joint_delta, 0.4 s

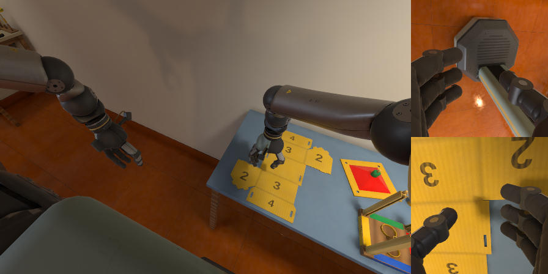R joints 94 -7 -128 58 -65 25 71, 582 -6 70, -8 -9 -99, 6 99 -9, 46, tips 0 -33 145, 23 30 146, 0 30 146, -23 30 146. L joints 5 119 -31 130 -41 23 -144, 321 390 188, 0 -34 -94, 0 -94 34, 39, tips 0 31 144, 23 -26 146, 0 -26 146, -23 -26 146. Torso joints 741. Base. Camera 124 36 703, 58 27 -77, 43 -90 0

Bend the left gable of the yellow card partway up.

R495497495490504502496502t500500500i500502501m500502501r500502501 L502500496500502503498501t500499501i500499500m500499500r500499500 B500500500
